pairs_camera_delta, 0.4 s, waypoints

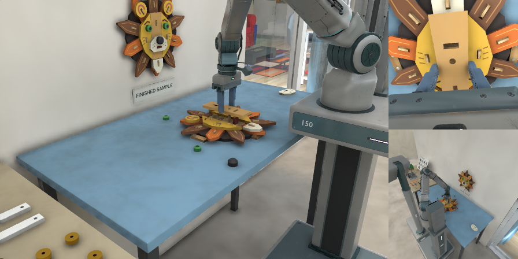R 115 -82 1217, 2 92 40, -65 31 -69, 54. Base. Camera 1302, -1 -92 -39

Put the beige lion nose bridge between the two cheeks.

position x=+1 y=+5 z=+3 rotation rx=+0.4 ry=-0.4 rz=+0.8 grip=-10 | base forward=+0 left=+0 turn_left=+0.0
